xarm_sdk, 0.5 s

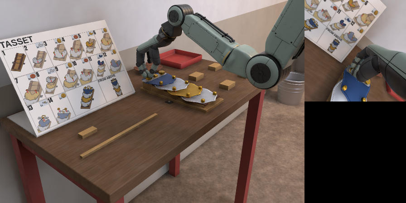R 649 91 873, 0 1 -100, 98 20 0, 3, tips 20 47 146, 30 68 148, 7 70 149, -13 52 68. Base. Camera -190 783 1277, 69 -58 -43, -65 -76 -1
arm.set_servo_cartesian([648.8, 90.9, 872.6, 179.8, -0.3, 101.5])
arm.set_gripper_position(19)
arm.move_thumb(20.1, 47.3, 145.6)
arm.move_index(30.4, 67.6, 148.1)
arm.move_middle(7.2, 70.4, 148.7)
arm.move_ring(-13.4, 52.0, 67.6)
base.move(0.0, 0.0, 0.0)

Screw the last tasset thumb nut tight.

arm.set_servo_cartesian([648.0, 91.6, 867.4, 180.0, -0.2, 101.8])
arm.set_gripper_position(266)
arm.move_thumb(19.4, 26.5, 148.9)
arm.move_index(31.0, 83.5, 149.9)
arm.move_middle(8.2, 82.6, 149.6)
arm.move_ring(-13.4, 49.0, 78.9)
